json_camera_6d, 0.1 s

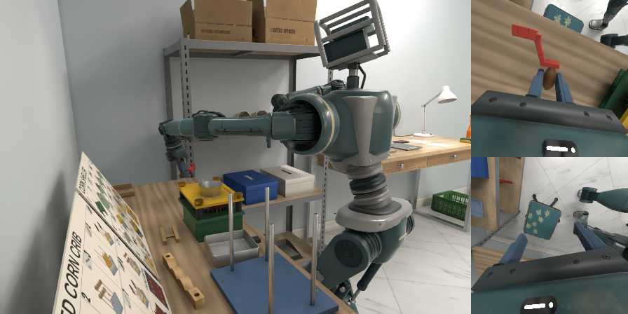R 203 -50 1407, 2 97 23, 83 11 -55, 94. L -219 71 1296, 26 91 33, 53 16 -83, 23. Base. Camera 455, -2 -98 -22
{"right": {"position": [0.203, -0.050, 1.407], "rotation": [0.563, -0.197, 0.802, 0.826, 0.111, -0.553], "gripper": 0.094}, "left": {"position": [-0.219, 0.071, 1.296], "rotation": [0.808, -0.395, 0.438, 0.528, 0.156, -0.834], "gripper": 0.023}, "base": [0.000, 0.000, 0.000]}

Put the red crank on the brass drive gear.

{"right": {"position": [0.203, -0.050, 1.407], "rotation": [0.563, -0.197, 0.802, 0.826, 0.111, -0.553], "gripper": 0.094}, "left": {"position": [-0.217, 0.059, 1.289], "rotation": [0.705, -0.469, 0.532, 0.637, 0.089, -0.766], "gripper": 0.000}, "base": [0.000, 0.000, 0.000]}
